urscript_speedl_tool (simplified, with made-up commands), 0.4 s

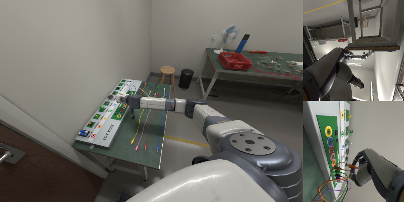R -207 515 558, -6 54 84, -100 -6 -3, 1, tips 18 35 106, 20 56 108, 6 45 63, -10 43 56, -22 42 51. L -262 699 -183, -17 -70 69, -62 -47 -63, 96, tips 15 12 123, 21 -106 124, 4 -106 125, -13 -107 122, -28 -104 102. Base. Head -30 44. Camera 1375, 0 70 71, 100 0 0

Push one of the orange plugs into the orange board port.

right: speedl(in_tool([0.052, 0.006, 0.050, 0.00, -0.10, -0.02]), a=5)
right: rq_move(255)
right: set_thumb([0.000, -0.007, 0.003])
right: set_index([-0.002, 0.005, 0.003])
right: set_middle([0.000, 0.000, 0.000])
right: set_ring([0.000, 0.000, 0.000])
right: set_little([0.000, 0.000, 0.000])
left: speedl(in_tool([0.000, 0.000, 0.000, 0.00, 0.00, 0.00]), a=5)
left: rq_move(0)
left: set_thumb([0.000, 0.000, 0.000])
left: set_index([0.000, 0.000, 0.000])
left: set_middle([0.000, 0.000, 0.000])
left: set_ring([0.000, 0.000, 0.000])
left: set_little([0.000, 0.000, 0.000])
set_base([0.000, 0.000, 0.000])
set_head([0.00, 0.00])
